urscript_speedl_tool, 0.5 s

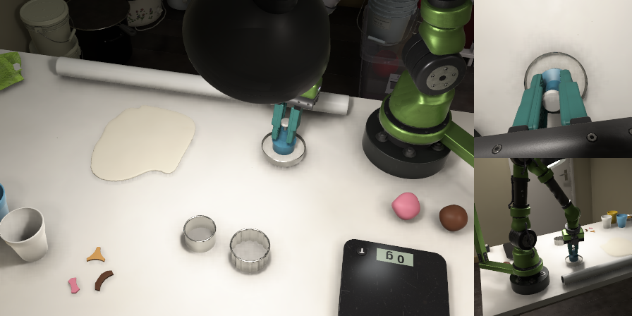R 93 737 732, -11 95 -28, -92 0 39, 19. Camera 799, 0 74 67, 100 0 0

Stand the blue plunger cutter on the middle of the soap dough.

speedl(in_tool([0.001, -0.001, -0.002, 0.00, 0.00, 0.00]), a=5)
rq_move(96)
